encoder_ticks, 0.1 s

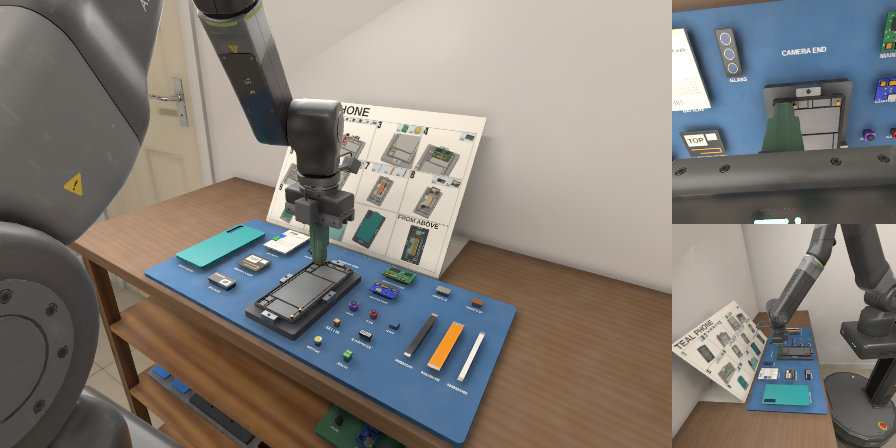R joints -17 50 91 0 39 22, 546 77 47, 0 0 -100, -10 -99 0, 0. Torso joints 487. Camera 44 -223 384, 80 43 -43, 48 -88 1
1859,2620,3078,2050,2492,2302,0,487

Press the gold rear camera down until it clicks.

1862,2607,3090,2042,2496,2306,21,487
